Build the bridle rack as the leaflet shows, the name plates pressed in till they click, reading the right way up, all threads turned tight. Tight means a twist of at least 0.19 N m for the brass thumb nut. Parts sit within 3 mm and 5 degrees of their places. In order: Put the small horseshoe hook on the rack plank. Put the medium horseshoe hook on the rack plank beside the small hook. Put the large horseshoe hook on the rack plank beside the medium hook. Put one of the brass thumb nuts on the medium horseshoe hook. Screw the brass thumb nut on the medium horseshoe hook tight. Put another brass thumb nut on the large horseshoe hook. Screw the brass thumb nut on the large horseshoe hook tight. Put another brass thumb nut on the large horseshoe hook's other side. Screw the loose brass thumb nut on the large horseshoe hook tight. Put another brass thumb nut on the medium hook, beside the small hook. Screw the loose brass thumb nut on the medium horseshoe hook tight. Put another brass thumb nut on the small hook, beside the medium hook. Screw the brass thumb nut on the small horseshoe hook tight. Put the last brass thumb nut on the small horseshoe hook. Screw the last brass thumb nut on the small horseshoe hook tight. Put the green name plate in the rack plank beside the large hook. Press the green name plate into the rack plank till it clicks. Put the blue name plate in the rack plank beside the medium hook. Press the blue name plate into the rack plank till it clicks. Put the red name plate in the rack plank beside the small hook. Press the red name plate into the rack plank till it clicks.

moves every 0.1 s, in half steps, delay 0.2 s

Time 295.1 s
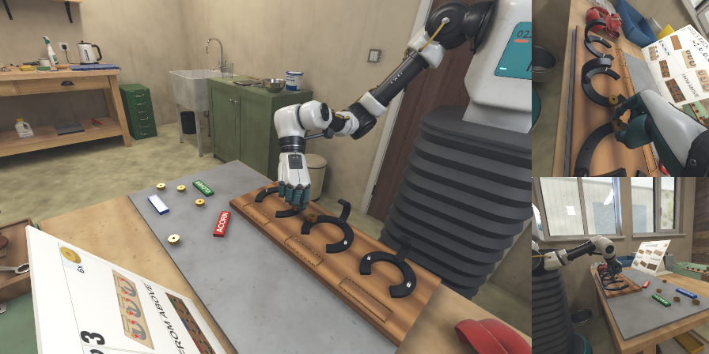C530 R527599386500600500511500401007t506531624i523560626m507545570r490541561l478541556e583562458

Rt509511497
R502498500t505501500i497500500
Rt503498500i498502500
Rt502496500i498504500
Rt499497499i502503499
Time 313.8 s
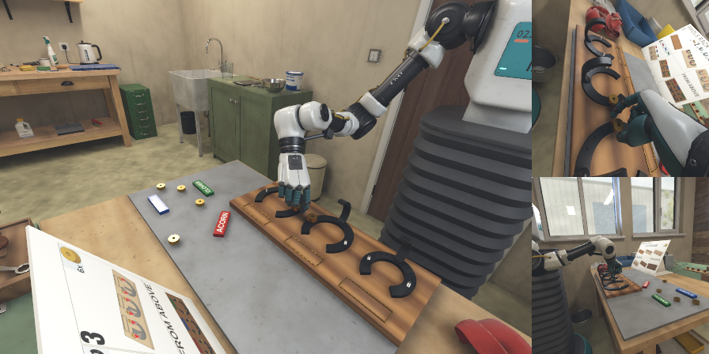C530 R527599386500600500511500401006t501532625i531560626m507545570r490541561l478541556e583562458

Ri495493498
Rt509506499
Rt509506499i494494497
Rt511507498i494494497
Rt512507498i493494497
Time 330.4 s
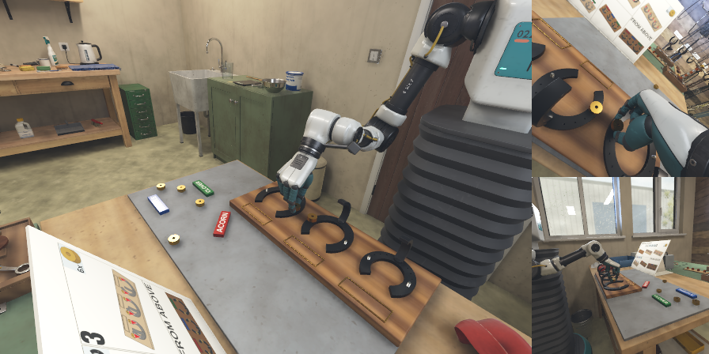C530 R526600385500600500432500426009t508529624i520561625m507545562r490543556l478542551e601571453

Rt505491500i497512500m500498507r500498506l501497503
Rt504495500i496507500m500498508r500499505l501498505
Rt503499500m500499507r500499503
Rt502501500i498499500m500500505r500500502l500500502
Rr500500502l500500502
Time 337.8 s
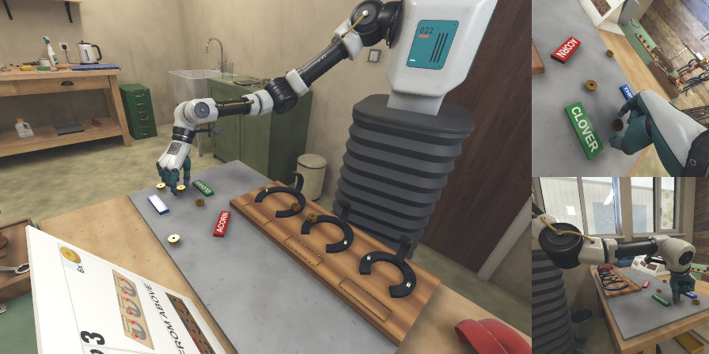C530 R442607412500600500469500405023t515520624i516572625m507544574r490541566l479539560e518548472

Rt500505500i500494500
Rt500505500
Rt500504500i500494500
Rt500501500
Rt500506498i501493498l500500499
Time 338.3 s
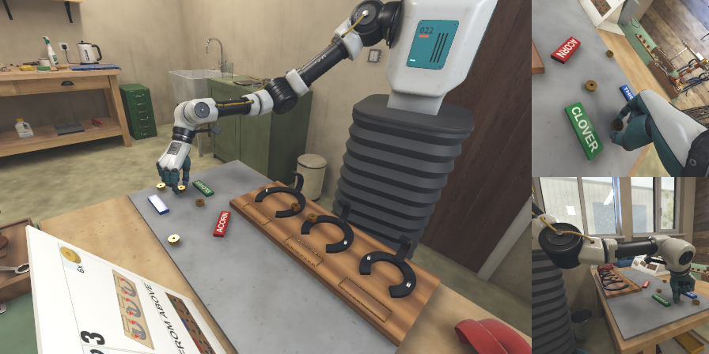C530 R442606412500600500469500405012t515527625i515565626m507544574r490541566l479539560e518548472

Rt501513496i502488496m500500497r500500497l500500497
Rt502519494i503484494
R504492500m500500497l501500497
R504472500t501517495i503483494m500500497r499500497l501501497
R512450499500496502500m500500497
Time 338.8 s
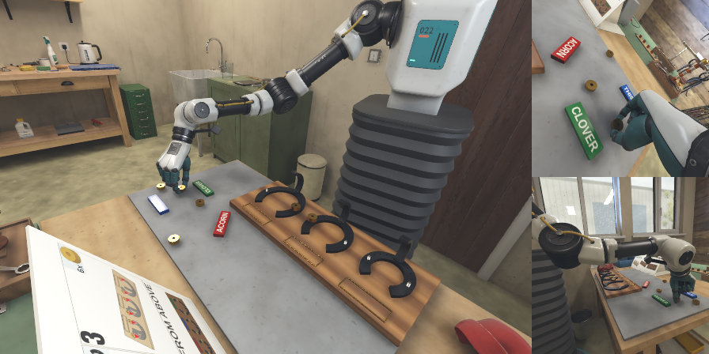C530 R442607412500600500469500405009t516529624i516562625m507544571r491541563l479539557e518548472

R552440497500480502500m500500497r500500497l500500498
R604446493500462500500m500500497r500501497l500500498
R641460493500450500500
R653468491500446498500m500500497r500501497l500501498
R653474489500444498500
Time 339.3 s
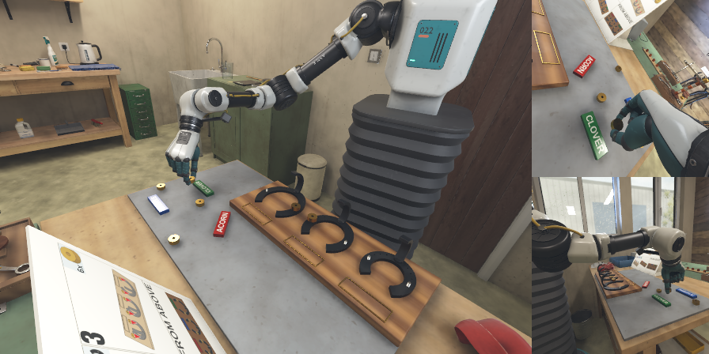C530 R454597412499600500484500401009t516529624i516562625m507544567r490541559l479540553e519547482

R651474487500444498500m500500497r500501498
R651476487500444498500m500501498l500501499
R647480489500446498500
R627488490500452498500
R605498491500462498500
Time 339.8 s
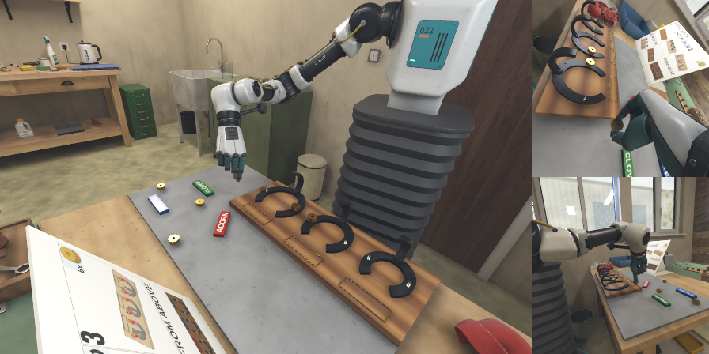C530 R489591409499600500528501404009t516529624i516562625m507545563r490542556l478541551e523546497

R573512492500474498500
R546522494500482498500
R522522497
R510518498
R502510498
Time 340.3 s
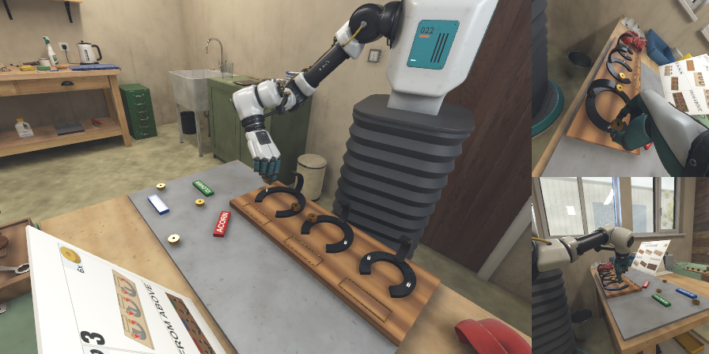C530 R508593408499600500551500414010t516529624i516562625m507545563r490542556l478541551e530553497

hold
R500500498
hold
hold
hold
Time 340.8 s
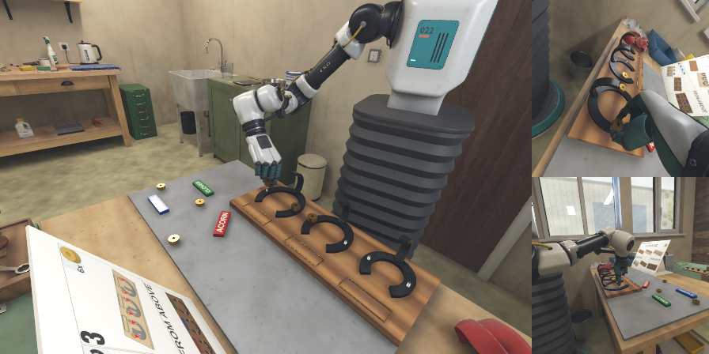C530 R508596408500600500552500414010t516529624i516562625m507545563r490542556l478541551e532555495

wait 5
R498500496
R496502494
R496504494
R500504496
R502506498
R502506498
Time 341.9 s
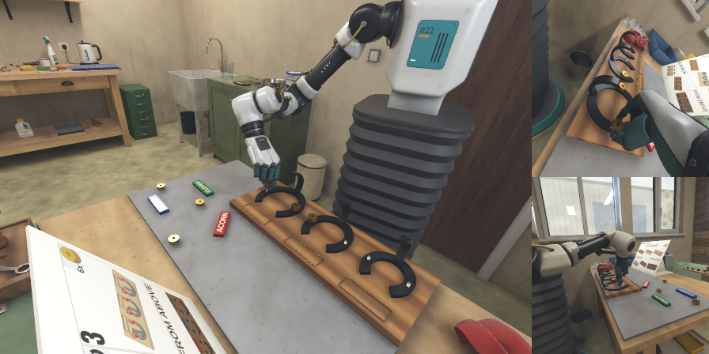C530 R507597407500600500552500414010t516529624i516562625m507545563r490542556l478541551e533556494

R502506500500502500500
R502504498500508500500
R502502500500520500500
R502498498500530500500
R502496500500532502500t502517495r499501499
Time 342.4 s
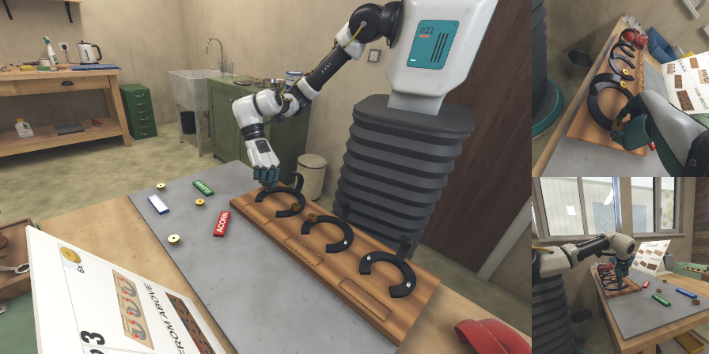C530 R507599407500600500549500413010t516529624i516562625m507545563r490542556l478541551e534557494

R502496498500528502500
R502496498500520500500
R502498498500512500500
hold
hold
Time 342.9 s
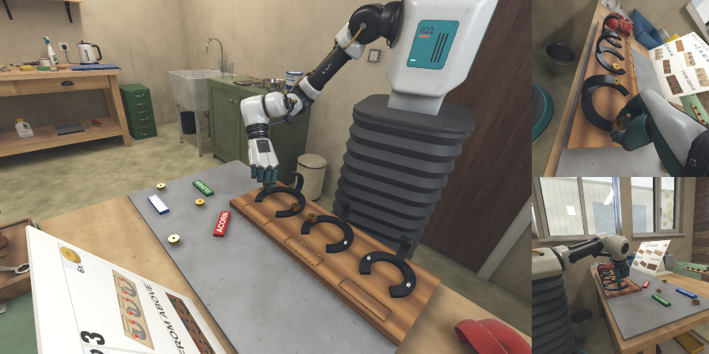C530 R508599407500600500529500404010t515529624i516562625m507545563r489543556l478542551e537557498

hold
Rt501504499i501496499m500500501r500500501l500500501
Rt500496500i500504500m500500502r500499502l500499502
Rt498496500i501504500m500500503
Rt493498500i506502500m500500503r500499502l501499502
Rt488502500i511498500r500500502
Rt486506500i513494500m500500502l501500502
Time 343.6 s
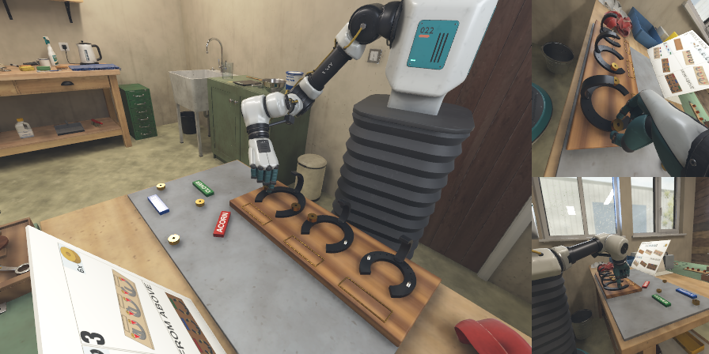C530 R508599407500600500528500404014t515526624i516565625m507545565r490542558l478541553e537557499

Rt491508500i509493500r500500502
Rt498509500i502492499m500500502
Rt506510499i496490498l500500501
Rt509510499i494490497
Rt509506500i495493498
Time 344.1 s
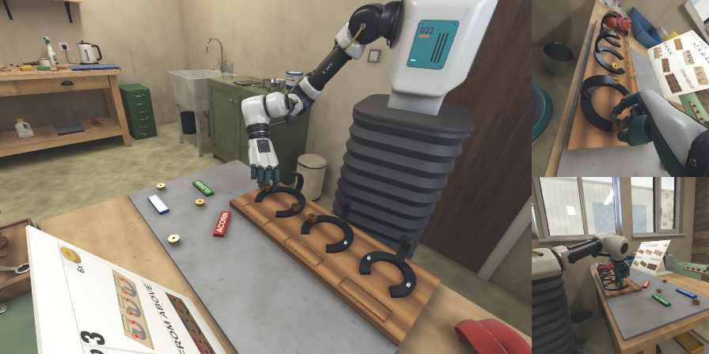C530 R508599407500600500528500404002t501534624i530557625m507545568r490542561l478540555e537557499

Rt509505500i495494498
Ri495494497r500500501
Rt510505498i494494497
Rt511506498i494494497m500500501
Rt512507497i494493497
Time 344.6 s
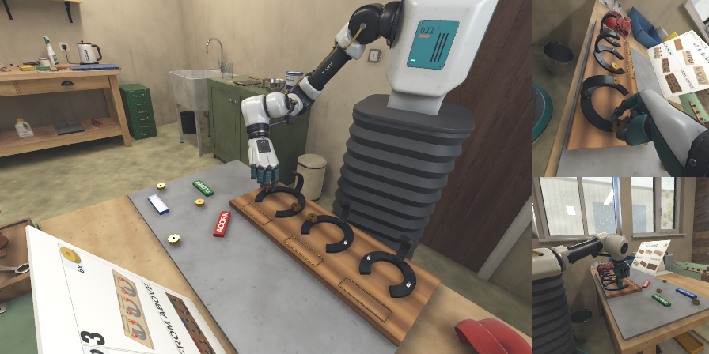C530 R508599407500600500528500404003t504533625i526558626m507545569r490542561l478540556e537557499

Rt511508497i494492497
Rt510509497i495491497l501500501
Rt508510497i497491497
R502496500t504500500i498501500
Rt502497500i499504500
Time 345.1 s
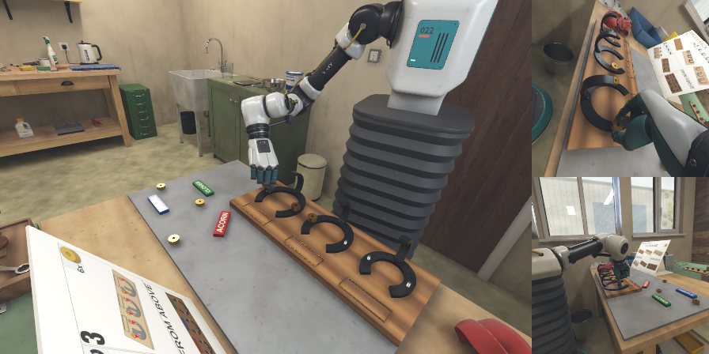C530 R507599407500600500528500404010t514528624i517561626m507545570r490542562l478540556e537557499

Rt501496500i499505500
Rt496497500i504503500
Rt489500500i510499500
Rt485505500i514495500
Rt487508499i513493499
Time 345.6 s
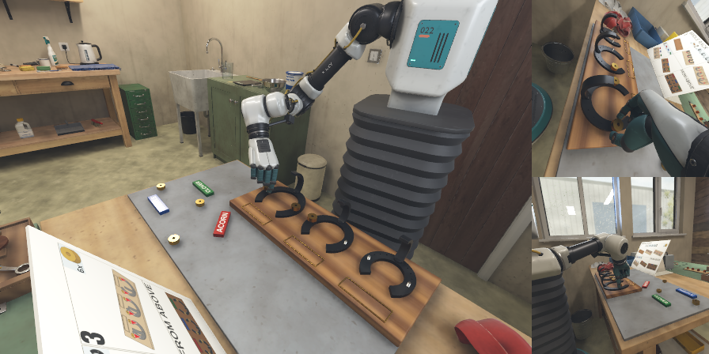C530 R508599407500600500528500404016t514525624i517566626m507545570r490542562l479540556e537557499

Rt494509499i505492499
Rt503510499i498491498
Rt508510500i494489498
Rt509506500i494492498
Ri495493498
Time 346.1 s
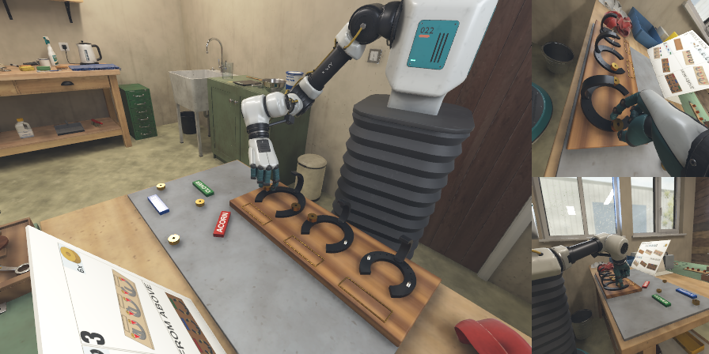C530 R508599407500600500528500404001t502535624i530556625m507545570r490542562l479540556e537557499

Rt509505499i495494497
Rt510505499i495494497
Rt511505498i494494497
Rt511506498i493493497
Rt511507498i493492497
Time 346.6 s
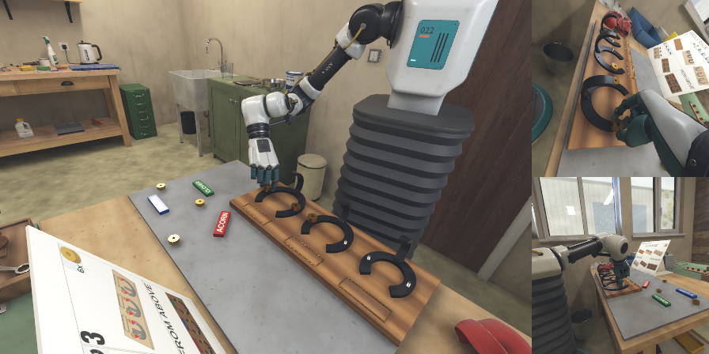C530 R508599407500600500528500404004t505532624i526559626m507545570r490542562l479540556e537557499

Rt511509498i494491497
Rt510510497
Rt505500499i497500499
Rt503498499i499502499
Rt501496500i499504500
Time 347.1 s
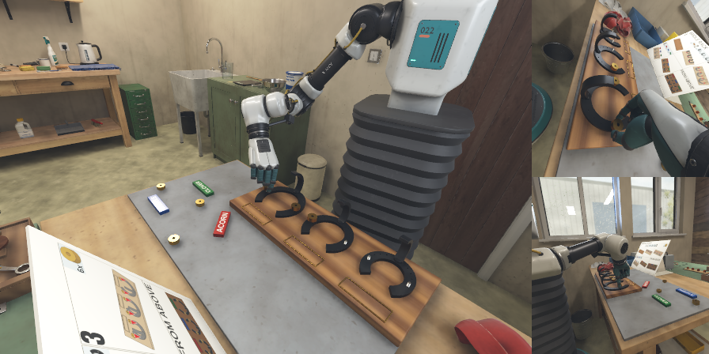C530 R508599407500600500528500404010t515528625i516562626m507545570r490542562l479540556e537557499

R502498498t498497500i502503500
Rt492499500i508501500
Rt486503500i513497500
Rt485507500i514493500
Rt491508500i508492500
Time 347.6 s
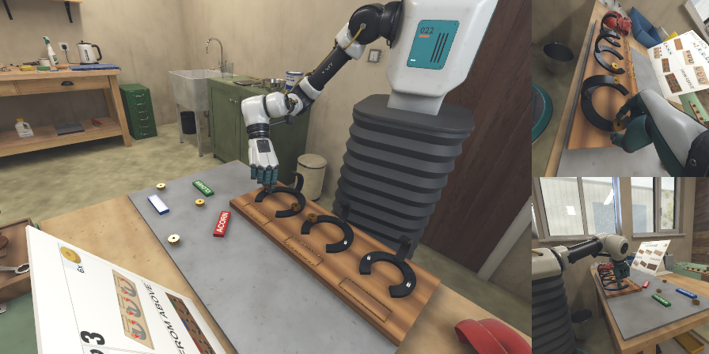C530 R508599407500600500528500404016t511525624i520566626m507545570r490542562l479540556e537557499

Rt500509500i501491499
Rt507510499i495490497
Rt509510499i494490497
Rt509506500i495493498
Rt509506499i495493497
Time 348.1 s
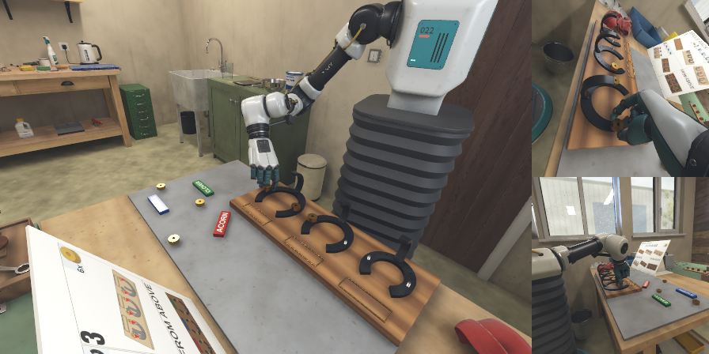C530 R507599407500600500528500404002t502534624i529557625m507545570r490542562l479540556e537557499

Rt509506499i494493497
Rt510506498i493494497
Rt511506498i493493497
Rt512507498i494493497
Rt512509497i495492496
Ri495491497
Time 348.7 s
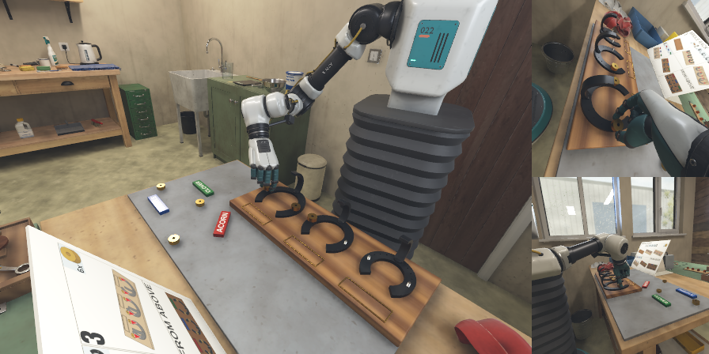C530 R508599407500600500528500404007t506531624i523560626m507545570r490542562l479540556e537557499

Rt508511497i497490497
Rt504499500i498501500
Rt502496500i499504500
Rt500496500i500504500
Rt494498500i505502500
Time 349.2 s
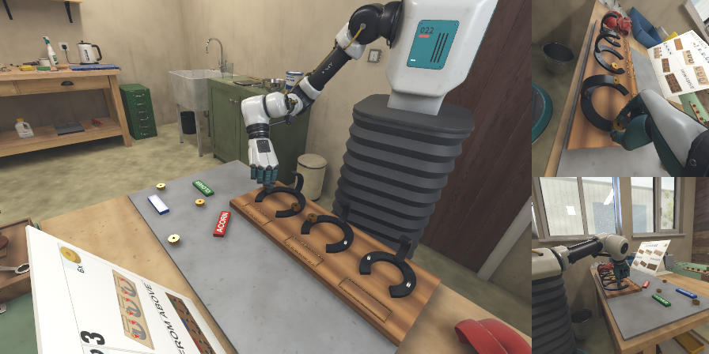C530 R507599407500600500528500404011t516528624i515563626m507545570r490542562l479540556e537557499

Rt488502500i511498500
Rt485506500i515494500
Rt489508499i511492499
Rt496508499i504492499
Rt504509499i497491498
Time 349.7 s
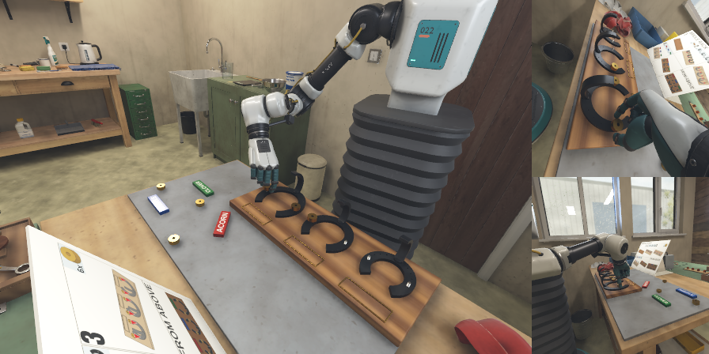C530 R508599407500600500528500404013t505527625i526564626m507545570r490542562l479540556e537557499

Rt508510499i494490497
Rt509507500i494492498
Ri495493498
Rt509506499i495493497
Rt510506499i494494497
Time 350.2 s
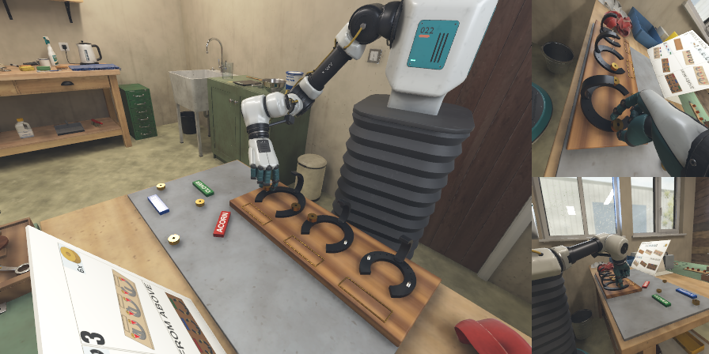C530 R508599407500600500528500404002t503534624i529557625m507545570r490542562l479540556e537557499

Rt511506498i493494497
Rt512506498i493493497
Rt512508498i494492497
Rt511509497i495491496
Ri497490497
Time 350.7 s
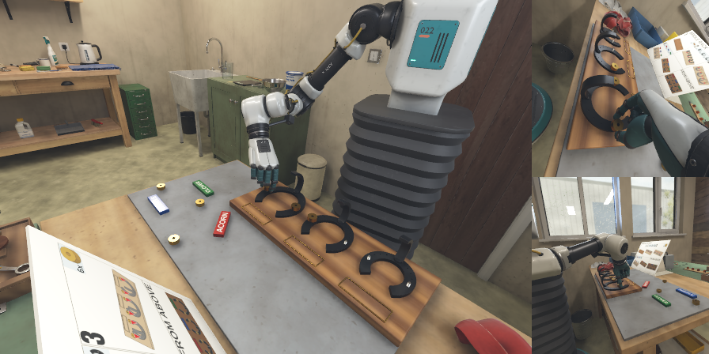C530 R508599407500600500528500404007t506531624i523560626m507545570r490542562l479540556e537557499

Rt505500499i498500499
Rt503497500i499503500
Rt501496500i499504500
Rt497497500i503503500
Rt490500500i509500500
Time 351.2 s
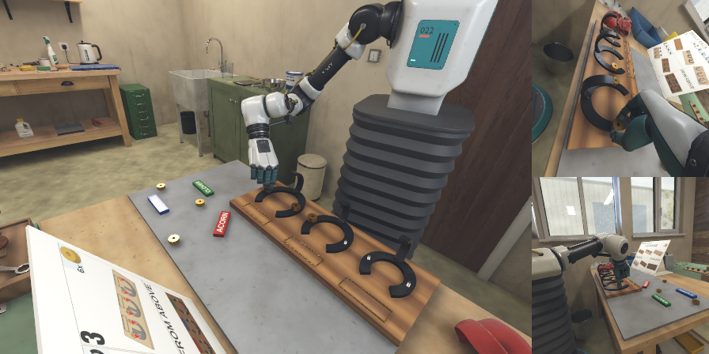C530 R507599407500600500528500404012t516527624i515564625m507545570r490542562l479540556e537557499

Rt485504500i513496500
Rt486508500i513493500
Rt493508500i507492500
Rt501509499i499491498
Rt507510499i494490497
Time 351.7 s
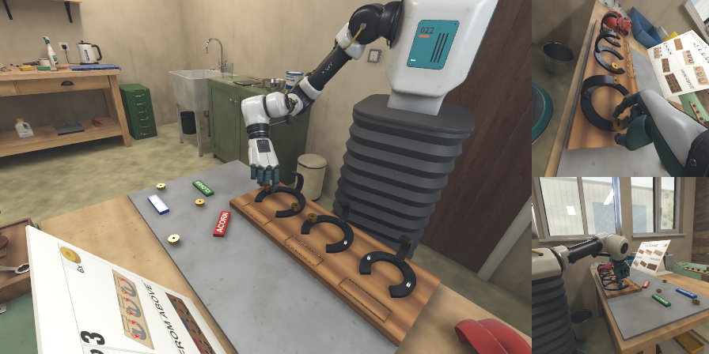C530 R508599407500600500528500404011t502528624i528563626m507545570r490542562l479540556e537557499

Rt508510499i494490497
Rt508506500i495493498
Rt509506499
Rt510505499i495494497
Rt511506498i494494497
Rt511506498i493493497
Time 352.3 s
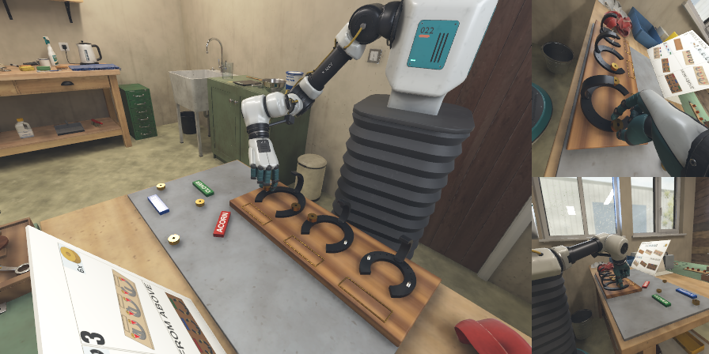C530 R508599407500600500528500404002t503534624i527557626m507545570r490542562l479540556e537557499

Rt512507498i493493497
Rt511509497i494491496
Rt510510497i496491497
Rt508511497
Rt503499500i498502500
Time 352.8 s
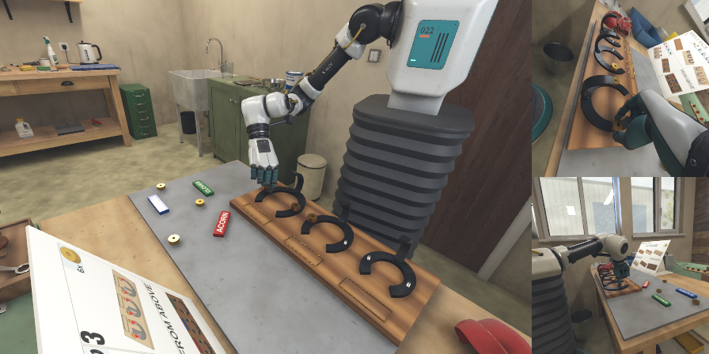C530 R508599407500600500528500404009t510529625i520561626m507545570r490542562l479540556e537557499

Rt502496500i499504500
R502498498t499496500i501504500
Rt493498500i506502500
Rt487502500i512498500
Rt485507500i514494500
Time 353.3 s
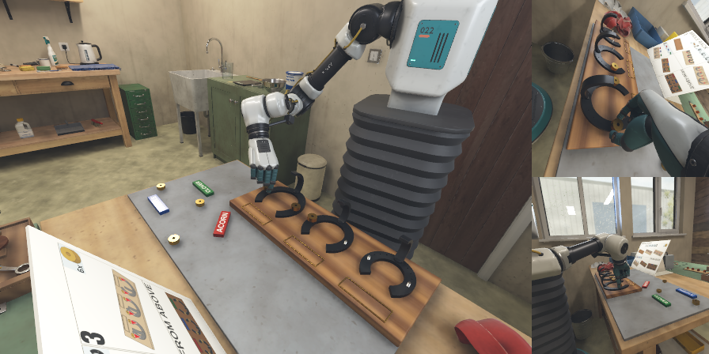C530 R507599407500600500528500404014t516526624i515565626m507545570r490542562l479540556e537557499

Rt490508499i510492499
Rt498509499i503491499
Rt505510499i496490498
Rt508510499i493490497
Rt509506500i494493498
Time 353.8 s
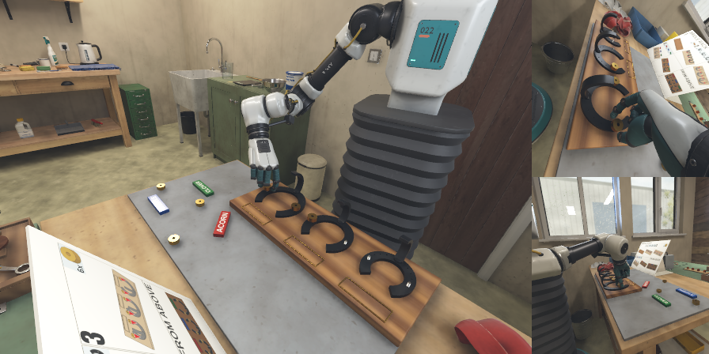C530 R507599407500600500528500404004t500532624i531558625m507545570r490542562l479540556e537557499

hold
Rt509506499i495493497
Rt510506499i494493497
Rt512506498i494493497
Rt512507498i494493497
